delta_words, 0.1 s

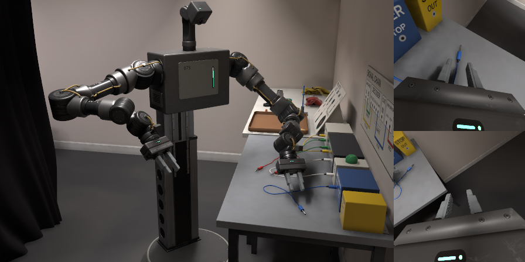R -96 528 1234, 58 68 -46, -62 0 -79, 34. L 380 666 1353, 8 62 -78, -99 0 -11, 34. Base. Camera 1551, 0 30 95, 100 2 0

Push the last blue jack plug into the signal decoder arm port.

L right 1 down 8 near 10 B500500500
